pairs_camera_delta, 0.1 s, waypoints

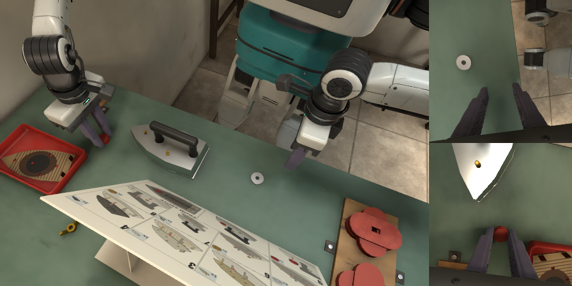R -290 -16 655, -3 52 86, -40 78 -48, 26. L 189 30 607, -4 52 85, 41 -77 49, 46. Base. Camera 580, 4 -52 -86

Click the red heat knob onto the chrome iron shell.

R: position x=+13 y=-13 z=-23 rotation rx=-0.1 ry=-0.2 rz=-0.7 grip=-26 | L: position x=-1 y=+0 z=+0 rotation rx=-0.3 ry=-0.7 rz=+0.4 | base forward=+0 left=+0 turn_left=+0.0
